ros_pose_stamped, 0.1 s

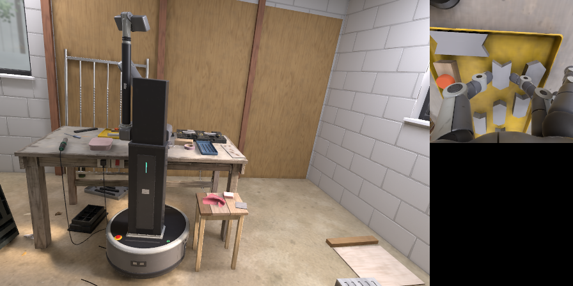R 483 113 31, 0 0 -100, -99 -15 0, 34, tips 0 -30 176, 30 124 157, 0 27 178, -30 124 158. Base. Camera -1557 -324 600, 96 -6 -28, -3 -99 11
pose: {position: {x: 0.4826, y: 0.1129, z: 0.0313}, orientation: {x: 0.757, y: -0.653, z: 0.001, w: 0.000}}
gripper: {position: 0.0341}
thumb: {thumb_x: 0.0000, thumb_y: -0.0304, thumb_z: 0.1757}
index: {index_x: 0.0303, index_y: 0.1241, index_z: 0.1572}
middle: {middle_x: 0.0000, middle_y: 0.0270, middle_z: 0.1777}
ring: {ring_x: -0.0303, ring_y: 0.1237, ring_z: 0.1579}
base: {forward: 0.0000, left: 0.0000, turn_left: 0.000}

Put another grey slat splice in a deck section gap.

pose: {position: {x: 0.4827, y: 0.1130, z: 0.0342}, orientation: {x: 0.757, y: -0.653, z: 0.001, w: 0.000}}
gripper: {position: 0.0177}
thumb: {thumb_x: 0.0000, thumb_y: -0.0144, thumb_z: 0.1707}
index: {index_x: 0.0303, index_y: 0.1174, index_z: 0.1629}
middle: {middle_x: 0.0000, middle_y: 0.0029, middle_z: 0.1691}
ring: {ring_x: -0.0303, ring_y: 0.1157, ring_z: 0.1649}
